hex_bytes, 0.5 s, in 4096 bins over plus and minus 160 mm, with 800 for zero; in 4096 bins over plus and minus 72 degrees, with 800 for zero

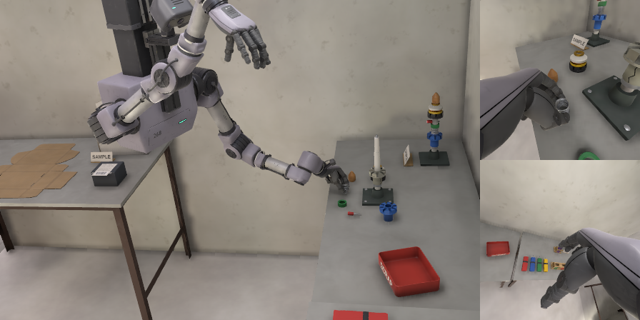R -33 371 1305, 0 100 0, 77 0 -64, 96, tips 15 -12 123, 26 105 124, 5 106 125, -16 106 122, -40 102 103. L 288 1143 1956, 46 86 -21, -38 -2 -92, 24, tips 15 -27 124, 22 -66 125, 5 -65 125, -12 -42 57, -28 -39 52. Base. Camera 1912, -6 44 90, 99 13 0

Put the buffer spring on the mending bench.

8008008008008008000008008008008008008008008008008008008008008008007E87FC82E800800800B477FC85880A8027AD80A8007BE80C800800800800800800800800800
